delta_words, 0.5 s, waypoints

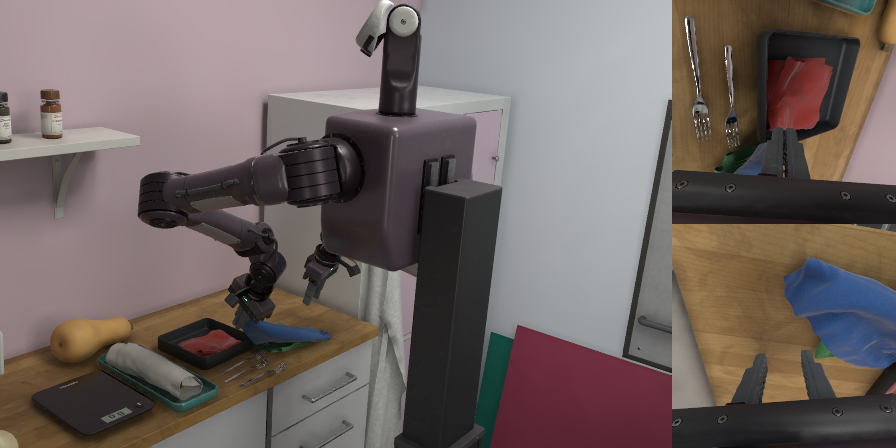R -22 734 1844, -25 94 22, -46 8 -88, 36. L -192 729 1640, -35 84 42, -67 -53 52, 2. Base. Camera 1708, 2 27 96, 100 -6 0

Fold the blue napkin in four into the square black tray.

R left 30 up 5 near 7 tipaway 2 ccw 14 tipright 7 L left 4 up 3 near 2 tipleft 1 open 1 B500500500
